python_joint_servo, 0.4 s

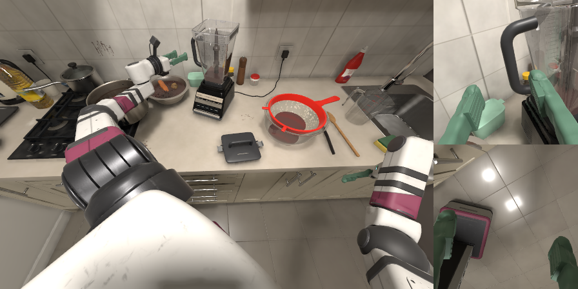R joints 53 7 63 12 -113 13, 562 -212 91, 0 0 -100, 0 -100 0, 100. L joints -2 72 65 -1 19 -102, 498 646 283, 99 11 -7, 11 -99 10, 51. Torso joints 855. Camera 102 50 583, 42 39 -82, 68 -73 0
right.servo_j([0.923, 0.115, 1.099, 0.203, -1.979, 0.231])
right.gripper.move(0.100)
left.servo_j([-0.037, 1.250, 1.132, -0.011, 0.337, -1.774])
left.gripper.move(0.051)
torso.move(0.855)

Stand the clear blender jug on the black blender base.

right.servo_j([0.923, 0.114, 1.097, 0.201, -1.978, 0.231])
left.servo_j([-0.224, 1.359, 1.348, 0.596, 0.268, -2.249])
